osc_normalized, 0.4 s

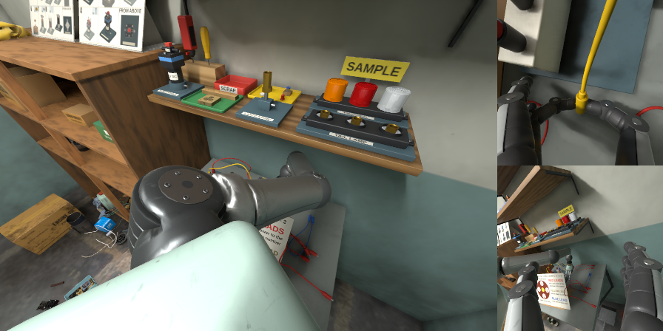R 408 -222 575, 51 86 -7, 80 -50 -34, 126, tips 0 -75 145, 23 74 147, 0 74 147, -23 74 147. L 439 520 31, -33 20 -92, 76 64 -14, 9, tips 0 15 128, 23 -78 145, 0 -11 130, -23 -78 145. Base. Head 61 43. Camera 94 72 811, 35 64 -68, 88 -48 0

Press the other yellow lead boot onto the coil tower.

[0.000, 0.003, 0.000, 0.000, 0.000, 0.000, -1.00, 0.000, 0.000, 0.000, 0.000, 0.000, 0.000, 0.000, 0.000, 0.000, 0.000, 0.000, 0.000, 0.066, 0.016, 0.297, 0.313, 0.113, -0.029, 1.00, 0.000, 0.000, 0.000, 0.000, 0.000, 0.000, 0.000, 0.000, 0.000, 0.000, 0.000, 0.000, 0.000, 0.000, 0.000, 0.000, 0.000]
